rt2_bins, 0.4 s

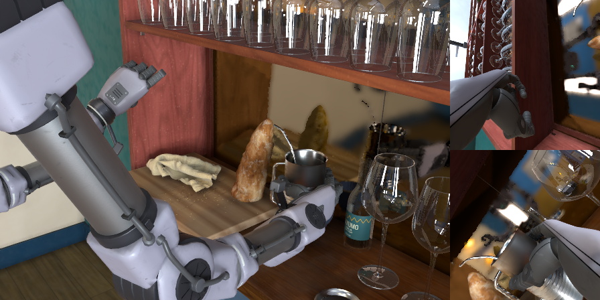R 692 -173 1051, 72 70 2, 70 -72 2, 82, tips 15 0 125, 25 97 127, 5 96 126, -15 95 122, -38 93 107. L 637 199 1220, 96 25 13, -9 72 -69, 16, tips 15 -25 108, 23 -68 109, 5 -43 74, -11 -40 66, -27 -37 60. Base. Camera -154 -600 1486, 74 56 -37, 60 -80 0

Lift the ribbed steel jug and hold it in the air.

0 116 170 150 128 118 154 77 128 128 128 128 128 128 128 128 128 128 128 128 129 127 129 130 127 127 122 128 126 211 128 128 128 128 128 128 128 128 128 128 128 128 128 128 128 128 128 128
